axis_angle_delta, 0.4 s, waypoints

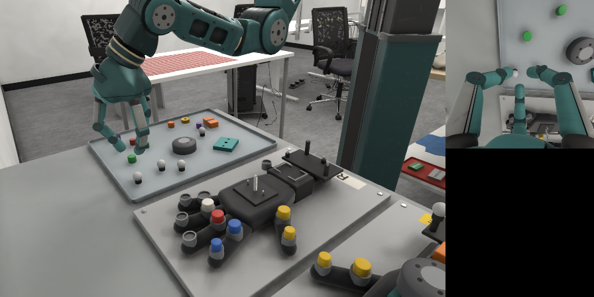R 449 361 77, 0 0 -100, -95 -30 0, 28, tips 0 -22 153, 19 11 152, -19 11 152. Base. Camera 211 845 332, 12 -88 -47, -99 -12 -3

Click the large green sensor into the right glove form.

position: 3.3 -4.9 -1.4; rotation: -0.30 0.07 -0.95 0.8; gripper: 2.8; thumb: 0.0 0.0 0.0; index: 0.0 0.0 0.0; middle: 0.0 0.0 0.0
base: 0.0 0.0 0.0
